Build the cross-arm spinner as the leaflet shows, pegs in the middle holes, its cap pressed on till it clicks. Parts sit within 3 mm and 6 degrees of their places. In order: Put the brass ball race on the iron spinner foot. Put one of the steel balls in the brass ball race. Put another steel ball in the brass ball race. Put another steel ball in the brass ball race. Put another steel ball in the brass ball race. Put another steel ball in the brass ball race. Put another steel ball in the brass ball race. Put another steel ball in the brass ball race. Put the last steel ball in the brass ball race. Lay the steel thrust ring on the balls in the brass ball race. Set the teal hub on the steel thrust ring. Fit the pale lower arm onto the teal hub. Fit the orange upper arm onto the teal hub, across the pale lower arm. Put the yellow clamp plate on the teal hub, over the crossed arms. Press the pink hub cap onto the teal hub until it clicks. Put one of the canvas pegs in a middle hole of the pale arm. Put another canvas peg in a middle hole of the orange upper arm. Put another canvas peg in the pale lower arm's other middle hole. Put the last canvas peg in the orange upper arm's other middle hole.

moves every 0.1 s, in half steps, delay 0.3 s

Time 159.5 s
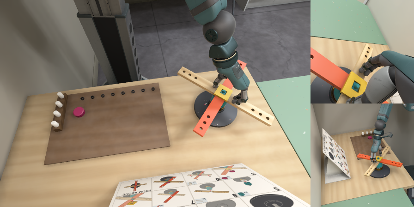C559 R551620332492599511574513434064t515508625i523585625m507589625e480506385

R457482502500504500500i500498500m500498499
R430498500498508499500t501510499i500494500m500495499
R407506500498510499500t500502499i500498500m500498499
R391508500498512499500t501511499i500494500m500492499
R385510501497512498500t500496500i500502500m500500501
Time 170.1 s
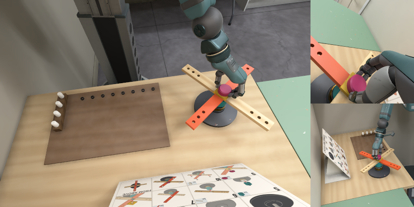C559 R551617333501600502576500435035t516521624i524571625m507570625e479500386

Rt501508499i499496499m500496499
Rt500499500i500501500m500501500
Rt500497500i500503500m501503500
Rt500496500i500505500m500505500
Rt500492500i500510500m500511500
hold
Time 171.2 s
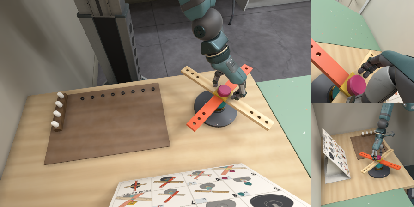C559 R551618333501600502576500435056t516511625i524582626m507582625e479501386

R487464499500502500500t500506500i500494500m500494500
R464472497500504500500t500512500i500488500m500488500
R441490493498508499500t500512500i500488500m500488500
R415502491497510498500t500502500i499498500m500499500
R395506488497514498500t501512497i499494498m500494498
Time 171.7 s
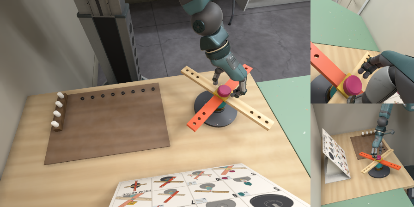C559 R549613333502600502575500434049t515514625i524579626m506579625e478497387

R383506488497516498500t500503499i500497499m500498499
R382506487495516497500t501514497i499491499m500491498
R380506486495518497500t500499501i500499501m500499501
R380508486497518498500t501506499i500499500m500497500
R380508486497520498500t499495502i501502501m500502502
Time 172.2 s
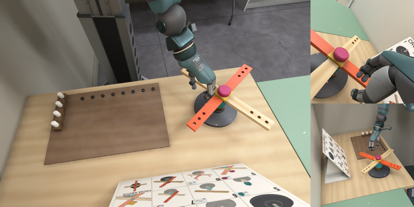C559 R524614331504600499567496426025t515528623i524568624m506568624e469488383

R380508486496520500500m500501501
R379506483496520500500
R378508485496522500500
R380508486495524497500t500499500
R380506486494524499500
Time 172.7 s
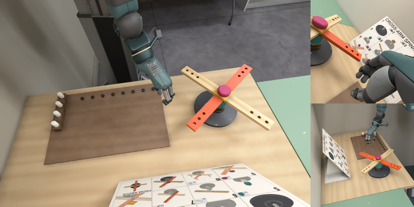C559 R494615327506600494553491416024t515528625i524567626m507567625e458482377

R378506485496524500500
R378508485496526500500
R377508487496526500500
R377508487496526500500
R379506488495528501500
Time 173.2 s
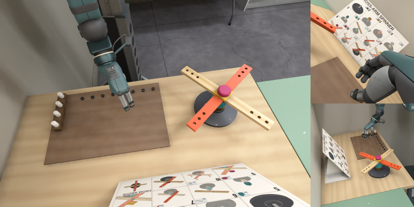C559 R463617324506599488534487407025t515527625i524567626m507567626e443482370

R379506488495528501500
R377506487495528501500
R377508487495528501500
R379512488495528501500
R382518487495528501500
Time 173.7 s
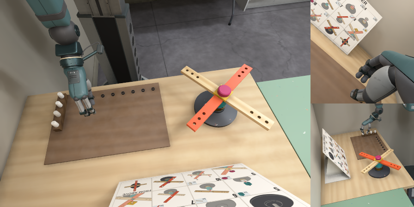C559 R433619320503598482510482402025t515527625i524567626m507567626e426484364

R386530488496526502500
R394542490496522502500
R416544492499518502500
R440538494499512502500
R466522498499506502500
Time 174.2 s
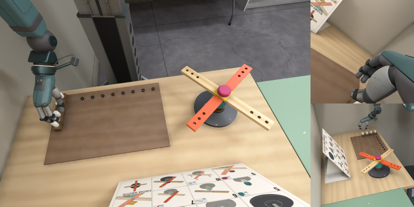C559 R403624317498598478486478403025t515527625i524567626m507567626e407490361

hold
hold
hold
R498524499
R498546499
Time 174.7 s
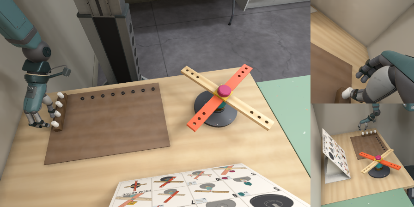C559 R393630316495597478479477405025t515527625i524567626m507567626e399498359

R499548497
R500534500
R502516501
R500504500
hold
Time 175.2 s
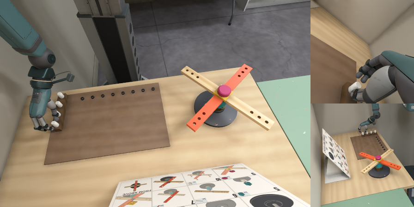C559 R393638315495597478479477405025t515527625i524567626m507567626e398504357

Rt500506500i500494500m500494500
hold
Ri500494500m500494500
Rt500500499i500494500m500494500
Rt500499500i500494500m500494500
Ri500493500m500494500
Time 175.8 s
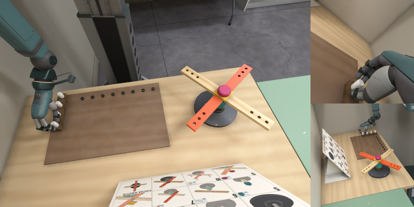C559 R393640315495597478479477405018t515530625i524563626m507563626e398507356

Ri499493499m500500499
Rt501505499i499497499m500498499
Rt501511497i499497498m499496498
Rt502516495i498495497m499493497
R500500500t501511497i499496498m500496498
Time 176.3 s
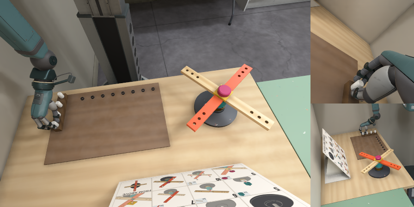C559 R393639315495597478479477405012t515529625i525556626m507557626e398506356

R503488499m500496498
R512476500500498500500
R534476497500492500500i499495498
R558482497500486500500
R585484495500480500500
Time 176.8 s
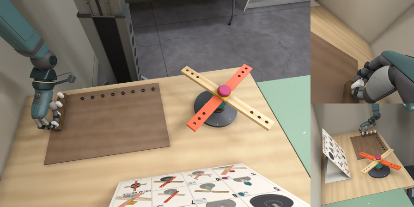C559 R393639315495597478479477405011t515531624i524556626m506556625e398506356

R605482496500476500500t501510497
R614480496501474498500
R617478496501474498500t501512497i498494498m500495498
R620478495501474498500t501513496m500494497
R620478495500472500500
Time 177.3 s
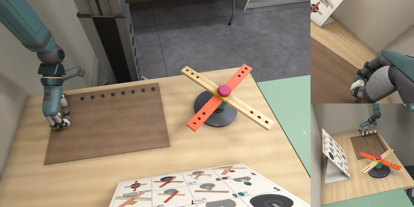C559 R410634315498597477493477403010t515531624i524556625m506556625e409501356

R620478495500474500500
R621478496498474499500i499493498
R621478496499474497500
R619480497501476498500
R619478497501476498500
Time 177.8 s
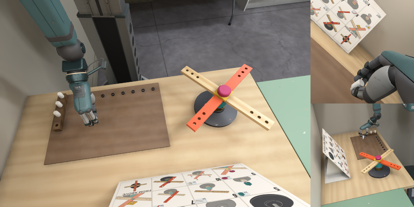C559 R439628313503597478516478404010t515531624i524556625m507556625e428495359

R619478497500476500500
R620478498500478500500
R620478498501478498500
R619476497499480497500
R619478497498480499500
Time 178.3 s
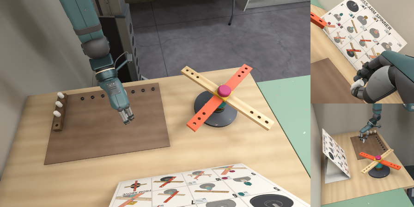C559 R470622312508597479536478410010t515531624i525556626m507556625e445491365

R619478497500480500500
R618478498500482500500
R618476498501484498500
R618478498501484498500
R619478497498484499500
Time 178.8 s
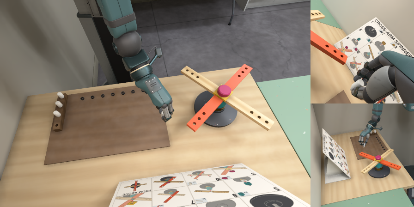C559 R500617311512597481553478418010t515531624i525556626m507556625e457491372

R616478497498484499500
R616478497500486500500
R616480497501488498500
R617484496499488497500
R617490496498488499500
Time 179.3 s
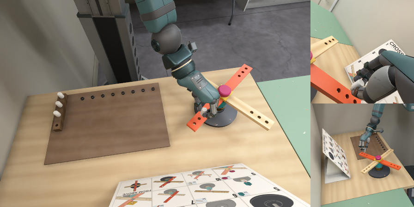C559 R531611310514597483564478426010t515531624i525556626m507556625e468495377

R613508498498488499500
R604526497498490499500
R581538497499492497500m499495498
R557536499
R529522499499498497500
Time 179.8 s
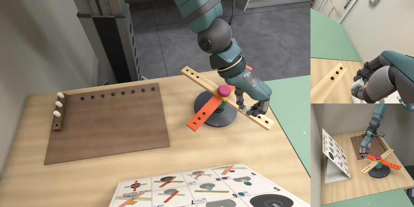C559 R561608309516598485572478434010t515531624i525556626m507556625e477510381

hold
hold
hold
R501504503
R501508505500498500500
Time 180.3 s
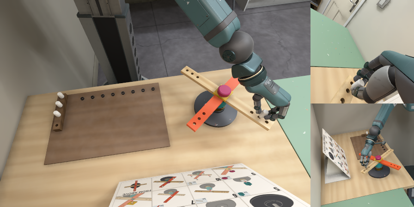C559 R574615309517597486574478437010t515531624i525556626m506556625e481531383

R501510505
R501508503
R500506500502500501500
R500504500
R500504500
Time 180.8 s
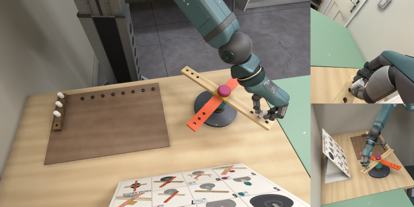C559 R574616309517597485575477437010t515531624i525556626m506556625e481532383

R497506501
R497508501
R500508500
R500510500
R500508500
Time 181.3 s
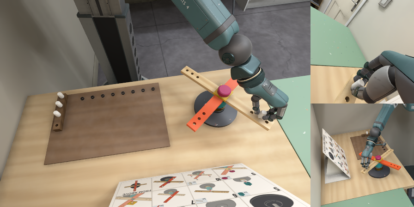C559 R574618310517598486575478437010t515531624i525556626m506556625e481534383

hold
R500502500
hold
hold
hold
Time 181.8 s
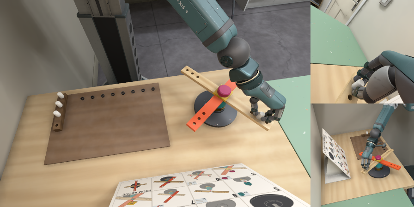C559 R574620310517598486575478437010t515531624i525556626m506556625e481537383

hold
hold
R498498499t500513496i498493497
hold
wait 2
Rt500510497i498495498m500496498
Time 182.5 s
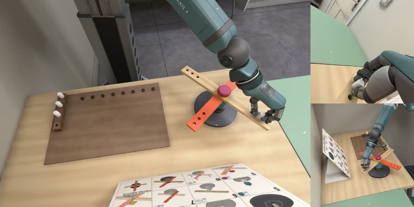C559 R575620309517598486575478437010t515531624i525556626m506556625e481537383

Rt500504499i499498499m500498499
Rt500499500i500501500m500501500
R500500500t500497500i501503500m500503500
Rt500495500i500505500m500505500
Rt501491500i500512500m500512500
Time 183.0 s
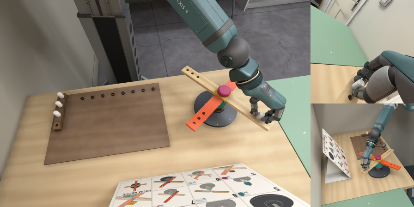C559 R574620309517598486575478437010t514531624i524556625m506557625e480537383

Rt501491500m500510500
Rt501493500i500507500m500506500
R500498500t501495500i499502500
R497480501
R490460501t500496501i500501500m500502500
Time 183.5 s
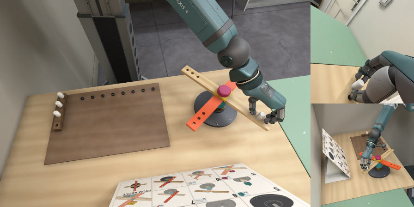C559 R574620309517598486575478437029t515523624i524567625m506567625e480537383

R468462502500502500500t500500501
R440480506502504501500t500504500i500501500
R415496510502508504500t500506500
R396504510504510505500
R386508511504510505500
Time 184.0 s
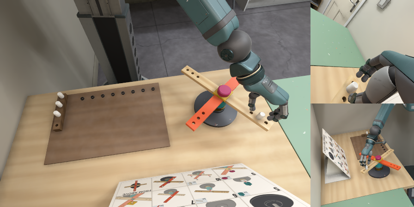C559 R572614310517597486574478437037t515518625i524570625m506570625e481526382

R383508509504512505500
R383508509504512505500
R381508508504514505500
R382508511504514505500
R382508511505514503500
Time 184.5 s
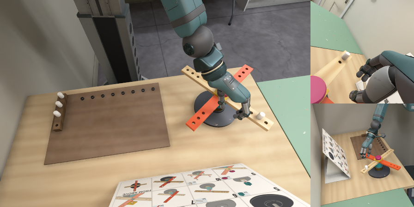C559 R546615312513598487569481430032t515523625i524570625m506571625e474504379

R381510508505516503500
R379510507504516505500
R381508508504516505500
R380508510505518503500
R380510510505520503500
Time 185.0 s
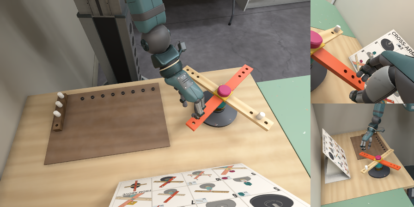C559 R515617315510599488560485422032t515524625i524570625m506571625e464492376

R381508508503520502500
R381508508503520502500
R381508508505520503500
R378508508505522503500
R378508508505524503500
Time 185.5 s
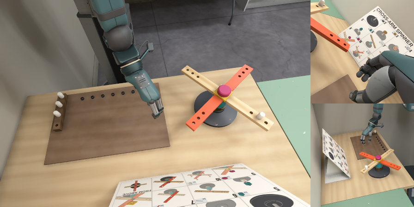C559 R485619318506599491547489412032t515524625i524570625m506571625e452486371

R378508508503524502500
R380508510503526502500
R380508510505526503500
R378508508505528503500
R377508510503528502500
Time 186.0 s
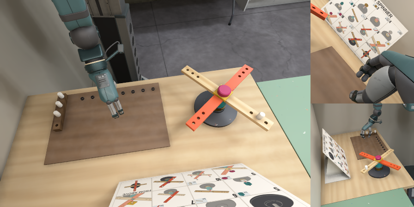C559 R455621321503600493528493404032t515524625i524570625m506571625e437484366

R377508510504528500500
R379508511504530500500
R377512510504530500500
R380520510503528502500
R387526509503526502500
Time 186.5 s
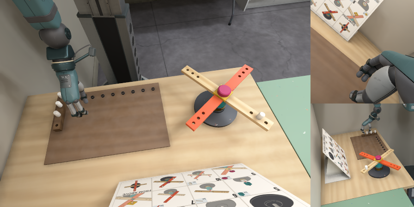C559 R424623324501600497504497400032t515524625i524570625m506571625e419484363

R406528509502522501500
R429526509500518500500
R459516506
R482506503
hold
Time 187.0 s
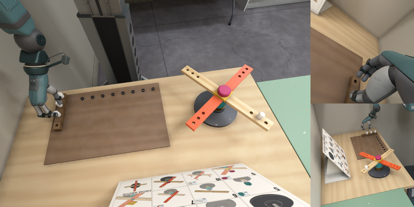C559 R397628326500600500479500402032t515524625i524570625m506571625e400488363

R497500501500500500500
R498502499
R498514499
R500528500
R500536500
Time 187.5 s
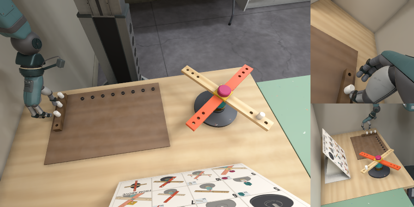C559 R391630327500600500475500403032t515524625i524570625m506571625e397490363

R500536500
R500528500
R500520500
hold
hold
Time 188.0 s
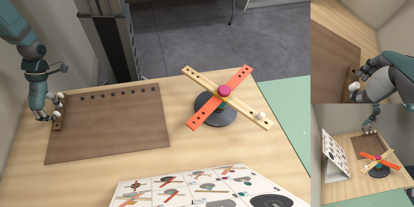C559 R391637327500600500475500403032t515524625i524570625m506571625e396496360

Rt500505500i500495500m500495500
R499500502
Rt500505500i500495500m500495500
Rt500505500i500495500m500495500
Ri500495500m500495500
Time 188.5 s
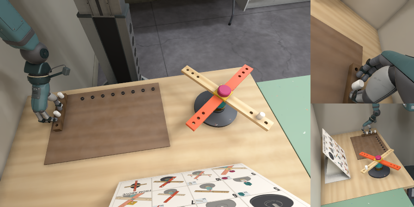C559 R391640327500600500475500403030t515524625i524569625m506570625e396499359

Rt499504500i500495500m500495500
Rt499505500i500495500m500495500
Rt500505500i500494500m500495500
Rt500500499i500499500m500495500
Rt501505498i499497499m500498499
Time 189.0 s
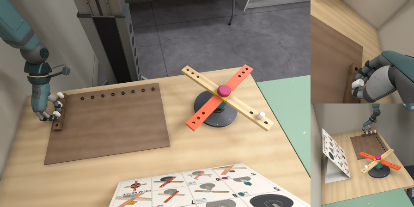C559 R391640327500600500475500403015t515531625i524561626m506562625e396499359

Rt501511497i499496498m500497498
Rt501512497i499495498
Rm500497498
R503490499m500496498
R509478501500498500500
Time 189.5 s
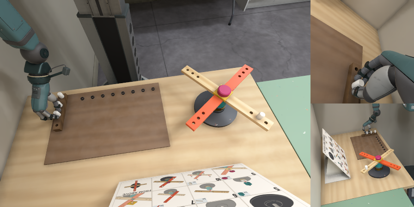C559 R391640327500600500475500403011t515532624i524559626m506558626e396499359

R527476505500492500500
R550482509500488500500
R577484511500482500500
R598484515500476500500
R608482518500472500500
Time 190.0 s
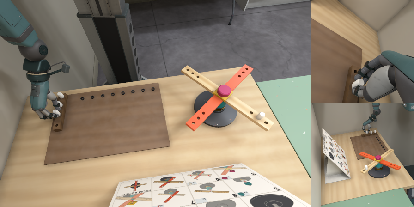C559 R394636327500600500477500403010t515533624i524559626m506559625e397496360

R612480519500470500500t501511497i499494498
R615480518501470498500t501512497m500495498
R615480518501470498500t501513496i498493498
R615480518501470498500
R617480519501470498500m499494497
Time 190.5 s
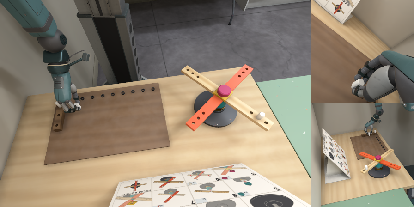C559 R417632331499600499499499400010t515534624i524559626m506559625e414491360

R617480519501470498500
R617480519500470500500
R617478519500470500500
R617478519501472498500
R616480521501472498500
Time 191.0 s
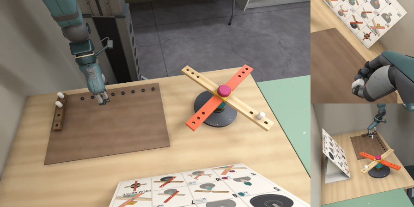C559 R446627336500600500526500403010t515534624i524559626m506559625e435486365

R616480521498472499500
R616480521498474499500
R616478521501476498500
R616478521501476498500
R616478521500476500500
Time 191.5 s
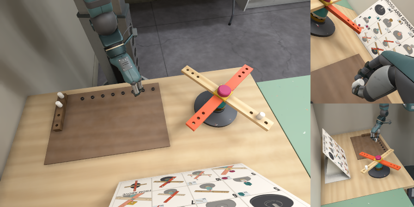C559 R475621341500600500550500413010t515534624i523559626m506559625e452481374

R615480522500478500500
R613480521501480498500
R613480521501480498500
R613478521500482500500
R613478521500482500500t501511496m500496498
